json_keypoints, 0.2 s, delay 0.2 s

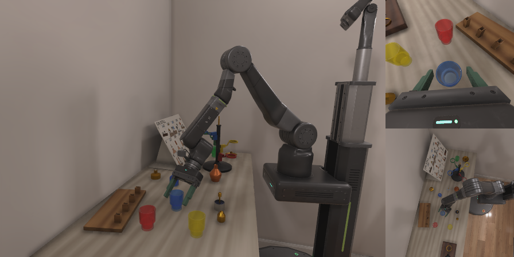R 569 250 46, 39 59 -71, 84 -55 0, 82. Base. Camera 447 1009 450, 8 -98 -18, -100 -9 2
{"arm": {"points": [522.9, 180.1, 131.0, 526.6, 278.6, 45.5, 611.9, 222.4, 45.5]}, "base": [0.0, 0.0, 0.000]}

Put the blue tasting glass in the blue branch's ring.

{"arm": {"points": [522.6, 180.7, 131.5, 542.6, 268.2, 45.9, 594.9, 233.8, 45.8]}}
